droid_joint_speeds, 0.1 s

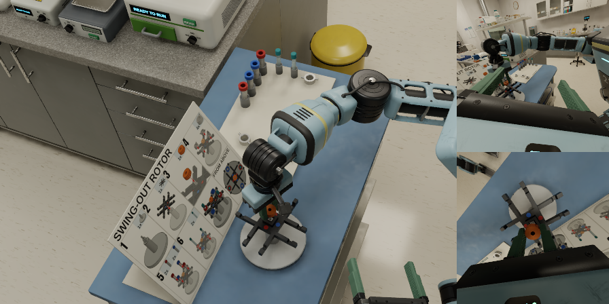R joints 125 15 -90 57 -83 98 -84, 626 -127 1062, 0 0 -100, 81 59 0, 29. L joints 70 38 -13 120 115 -65 135, 425 116 1226, 6 -100 -7, -93 -3 -37, 110. Torso joints 430. Base. Camera 616 591 2296, 7 -59 -81, -99 4 -11

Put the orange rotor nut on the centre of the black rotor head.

[-0.04, 0.01, -0.01, 0.02, -0.02, -0.04, 0.01, 0.83, 0.00, 0.00, 0.00, 0.00, 0.00, 0.00, -0.01, 0.00, 0.000, 0.000, 0.000, 0.00]
